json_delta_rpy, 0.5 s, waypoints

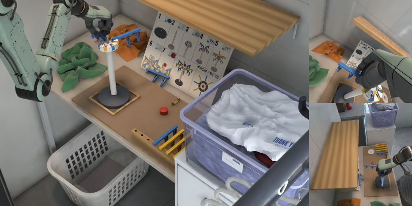R 464 332 316, 4 3 -100, 98 20 5, 6, tips 20 44 148, 31 69 150, 8 68 149, -13 52 67. Camera 22 -1264 1437, 28 68 -68, 91 -41 -3

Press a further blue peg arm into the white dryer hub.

{"arm": {"position": {"x": 0.1, "y": -0.9, "z": -5.5}, "rotation": {"roll": -0.1, "pitch": 0.1, "yaw": -0.1}, "grip": 0.00, "thumb": {"thumb_x": 3.7, "thumb_y": 28.1, "thumb_z": -11.3}, "index": {"index_x": -2.8, "index_y": -14.7, "index_z": -6.0}, "middle": {"middle_x": -1.3, "middle_y": -14.5, "middle_z": -6.9}, "ring": {"ring_x": 0.0, "ring_y": -0.8, "ring_z": 0.5}}}
